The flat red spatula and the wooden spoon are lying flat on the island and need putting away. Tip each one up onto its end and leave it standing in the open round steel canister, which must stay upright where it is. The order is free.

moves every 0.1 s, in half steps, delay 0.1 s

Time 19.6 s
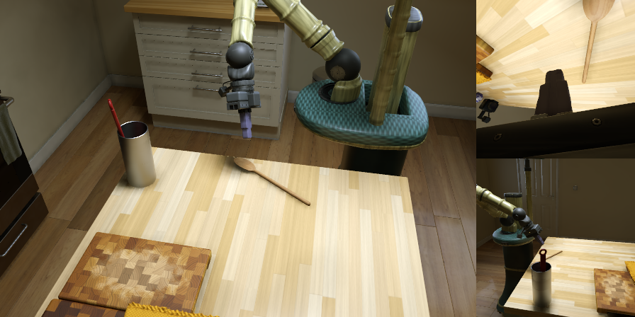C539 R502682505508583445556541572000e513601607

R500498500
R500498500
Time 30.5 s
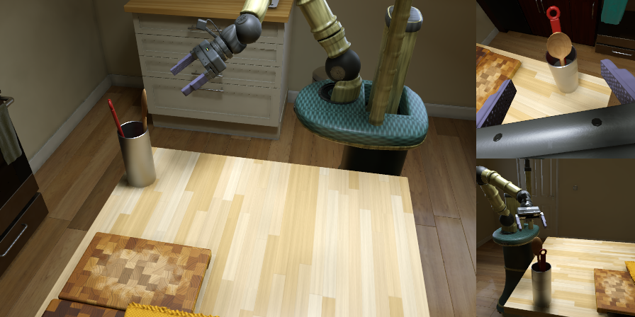C539 R454640513419551471466499594110e532581596

hold
hold
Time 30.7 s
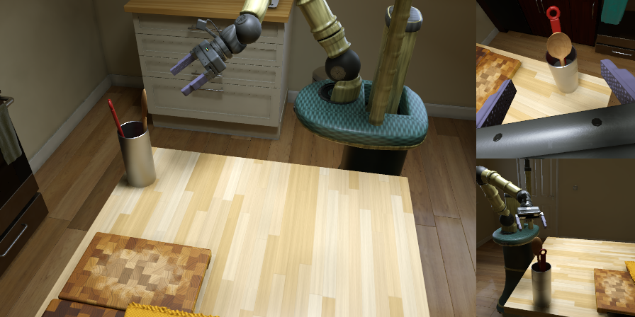C539 R454640513419551471466499594110e532581596

R499500503
hold
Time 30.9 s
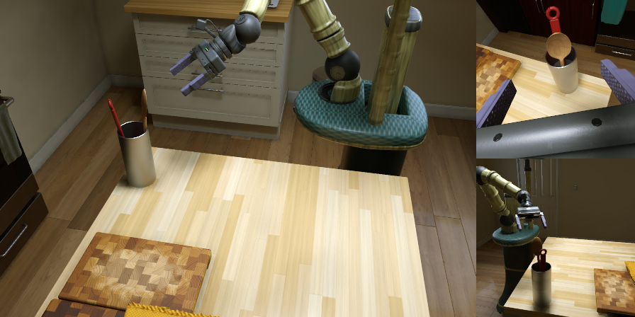C539 R454640513419551471466499594110e532581596

hold
hold
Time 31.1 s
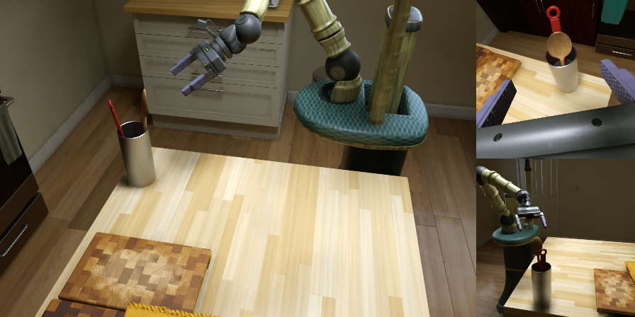C539 R455640513419551471466499594110e532581596

R497500502
hold
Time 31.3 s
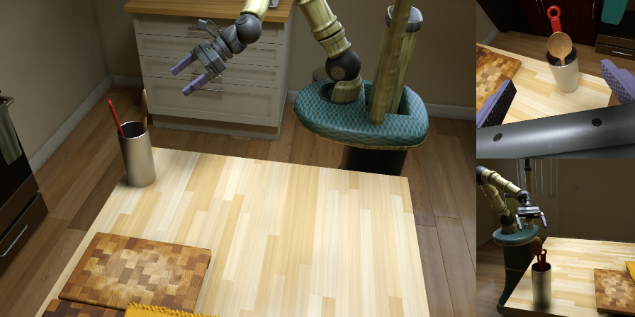C539 R454640513419551471466499594110e532581596

R501500502
hold
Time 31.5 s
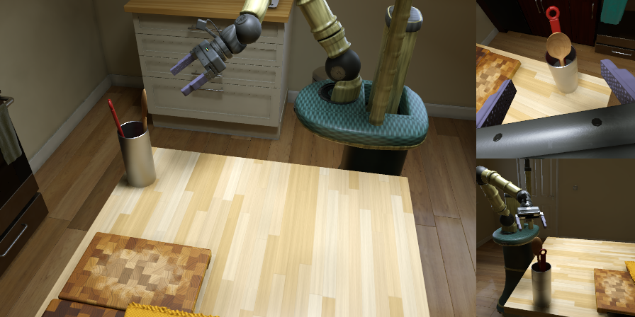C539 R454640513419551472467499594110e532581596

hold
hold
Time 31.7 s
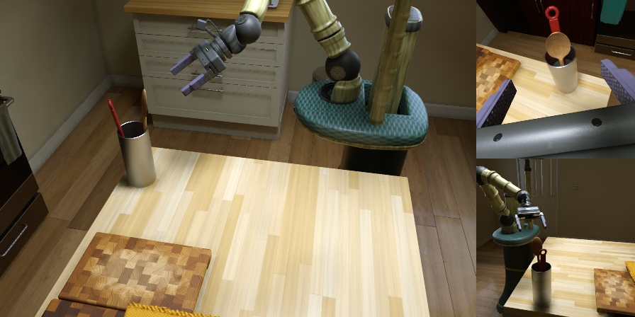C539 R454640513419551472467499594110e532581596

R502498499
R501498497
hold
hold
R503500501
hold
R500500500
R499500498
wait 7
R503498501
R503498501
done
